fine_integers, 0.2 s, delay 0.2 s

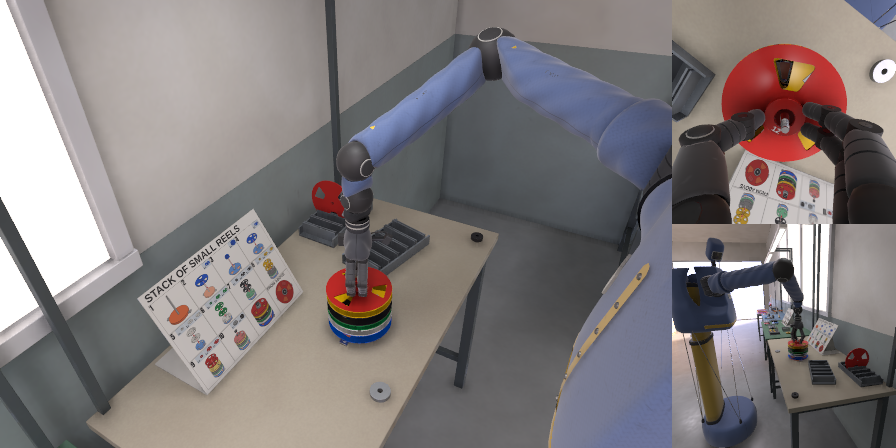R 697 -226 157, 0 1 -100, -42 91 1, 48, tips 0 -37 176, 15 33 178, -15 34 178. Base. Camera 208 611 1040, 45 -68 -58, -85 -52 -4
69708,-22571,15706,6746,-30660,-203,4821,0,-3685,17595,1517,3337,17772,-1517,3437,17776,0,0,0

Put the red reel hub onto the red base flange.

69594,-22637,15755,6741,-30672,-254,6141,0,-4242,17593,1517,4112,17776,-1517,4115,17778,3,-5,-5
